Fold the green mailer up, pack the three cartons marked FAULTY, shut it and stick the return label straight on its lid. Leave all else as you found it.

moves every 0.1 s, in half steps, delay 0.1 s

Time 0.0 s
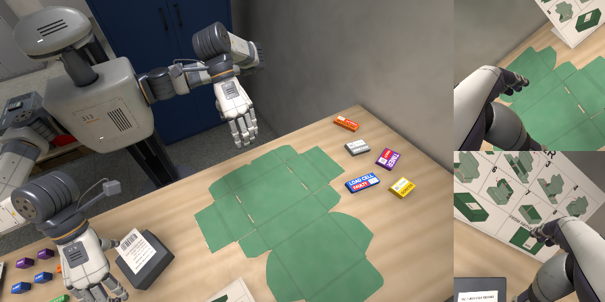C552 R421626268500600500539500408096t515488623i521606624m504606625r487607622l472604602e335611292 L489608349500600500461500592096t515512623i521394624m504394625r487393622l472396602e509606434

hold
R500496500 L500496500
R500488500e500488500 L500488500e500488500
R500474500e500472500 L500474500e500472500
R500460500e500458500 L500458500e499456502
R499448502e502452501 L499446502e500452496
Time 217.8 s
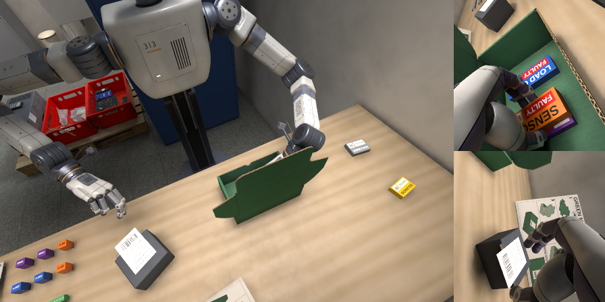C552 R395643308510585448596478483057t515511624i524582625m507583625r490540566l479539559e304574379 L517671340494600497589507545038t515482625i524429626m506430626r490457556l478458551e554625430

Lt500504500i500495500m500495500
Lt500511499i500487499m500487499r500502503l500502504
Lt500506500i500490500m500489499r500501503l500501503
Lt500502500i500494500m500493499r500502507l501502506
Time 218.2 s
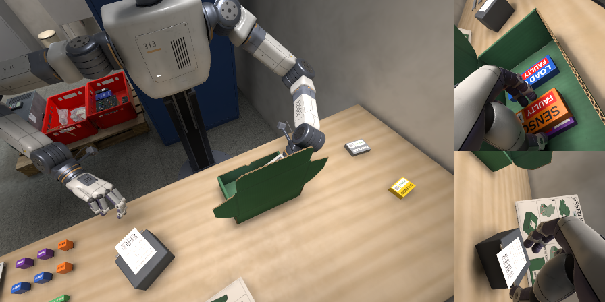C552 R395643309510585448596478483057t515511624i524582625m507583625r490540566l479539559e304574379 L517671340494600497589507545050t515488625i524423626m506423626r490457557l478459552e554625430

Li500499500r500500504l501500503
Lr500500504l500500503
Lr500500502l500500502
Lr500500502l500501503
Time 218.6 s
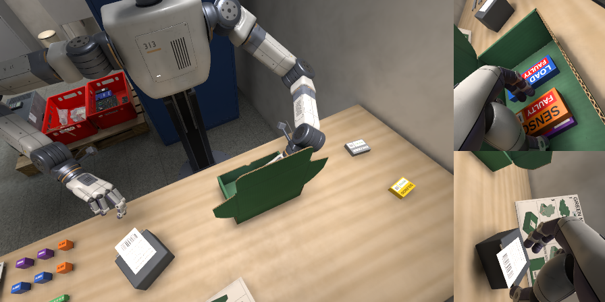C552 R395643308510585448596478483057t515511624i524582625m507583625r490540566l479539559e304574379 L517671340494600497589507545059t515490625i524416626m506416625r490459564l478460558e554625430

L500498500
L500484500r500501501
L500466500r500501501
L500440500
L500420500
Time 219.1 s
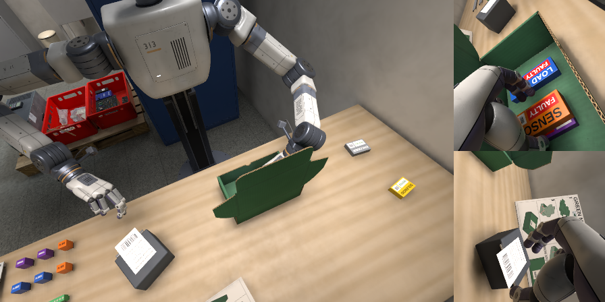C552 R395643308510585448596478483057t515511624i524582625m507583625r490540566l479539559e304574379 L516668340494600497589507545059t515490625i524416626m506416625r490460565l478461560e555624430

L502402504
L506400513
L518422548
L530452583
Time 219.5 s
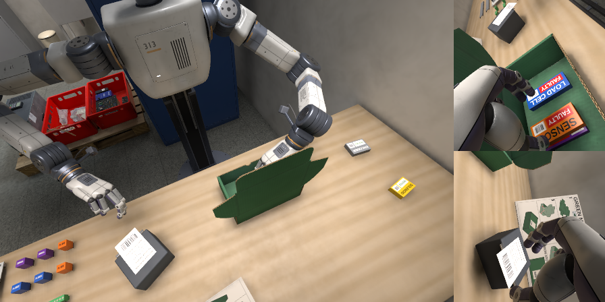C552 R395643308510585448596478483057t515511624i524582625m507583625r490540566l479539559e304574379 L517651341494600497589507545059t515490625i524416626m506416625r490460566l478461560e558619429

L540472609e541456608
L539476607e536448609
L526484571
L510494531
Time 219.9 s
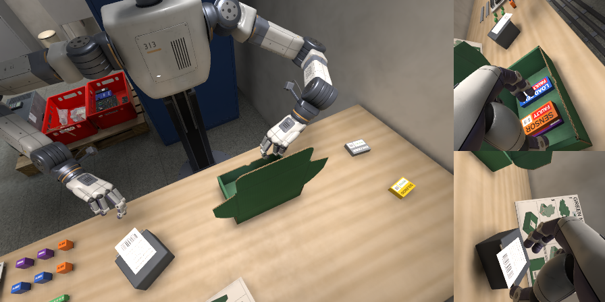C552 R395643309510585448596478483057t515511624i524582625m507583625r490540566l479539559e304574379 L523643359494600496589507545059t515490625i524416626m506416625r490460566l478461560e565611446

hold
hold
hold
hold
